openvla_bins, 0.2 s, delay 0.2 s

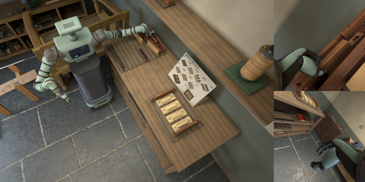R -597 73 1392, 0 50 87, 76 57 -33, 32, tips 13 17 104, 18 62 105, 3 62 105. L 178 -631 1875, 12 43 89, -87 48 -11, 15, tips 13 -25 104, 18 -53 105, 4 -54 105. Base. Camera 1388, 0 -50 -87

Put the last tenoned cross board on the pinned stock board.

128 128 128 128 128 128 102 128 128 128 128 128 128 128 128 128 128 118 110 128 128 128 1 128 128 128 128 128 128 128 128 128 128 128 128
